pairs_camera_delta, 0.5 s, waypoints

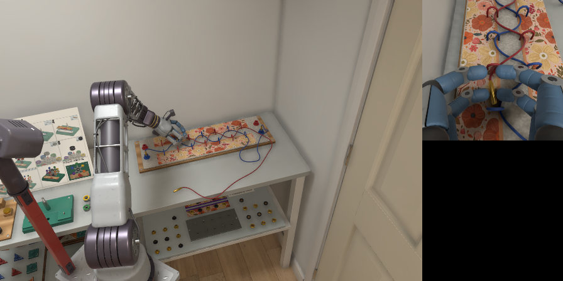R -125 -19 1606, 73 38 57, 26 62 -74, 10, tips 18 -14 130, 18 12 130, -18 13 130, -18 -13 130. Camera 1082, -5 -75 -66

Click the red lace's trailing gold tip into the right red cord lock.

position x=+4 y=-9 z=-7 grip=+6 thumb thumb_x=+0 thumb_y=-2 thumb_z=+0 index index_x=+0 index_y=+3 index_z=+0 middle middle_x=+0 middle_y=+3 middle_z=+0 ring ring_x=+0 ring_y=-3 ring_z=+0
